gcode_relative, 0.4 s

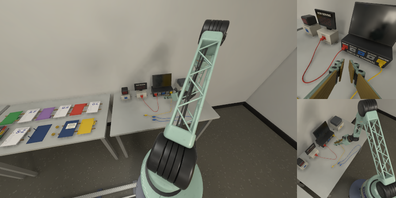R 374 -693 106, 73 -20 -65, -32 -95 -7, 19. Base. Camera 28 144 911, 42 -59 -69, -81 -59 0

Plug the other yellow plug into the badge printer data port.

G91 G1 X22.6 Y103.0 Z-1.0 A4.1 B-0.9 C18.8 S18.9
